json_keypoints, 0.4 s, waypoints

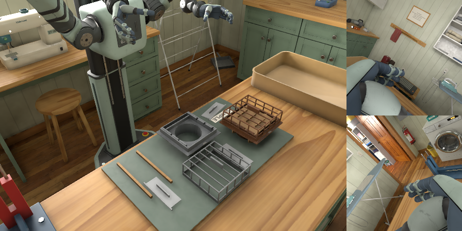R 534 -276 451, 96 23 -14, 18 -94 -29, 81, tips 13 -10 103, 18 89 104, 3 90 105, -11 90 102. L 513 127 352, 70 -70 -12, -71 -70 -5, 81, tips 13 10 103, 18 -89 104, 3 -89 105, -11 -90 102. Base. Camera 1087 -759 705, -54 58 -61, 75 66 -3
{"right": {"points": [418.8, -303.8, 467.3, 525.2, -228.8, 465.4, 543.7, -323.4, 436.5], "thumb": [12.5, -10.3, 103.3], "index": [17.8, 89.0, 104.3], "middle": [3.3, 89.6, 105.3], "ring": [-10.6, 89.9, 102.2]}, "left": {"points": [428.8, 211.6, 366.5, 476.8, 91.8, 349.6, 548.6, 162.2, 354.7], "thumb": [12.6, 10.3, 103.3], "index": [17.8, -89.0, 104.3], "middle": [3.3, -89.5, 105.3], "ring": [-10.6, -90.1, 102.1]}, "base": [0.0, 0.0, 0.000]}

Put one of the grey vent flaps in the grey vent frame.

{"right": {"points": [420.3, -304.4, 466.1, 526.6, -229.5, 464.3, 545.2, -324.0, 435.4]}, "left": {"points": [430.5, 211.1, 365.7, 478.5, 91.4, 348.7, 550.3, 161.7, 353.9]}, "base": [92.2, 12.4, 0.000]}
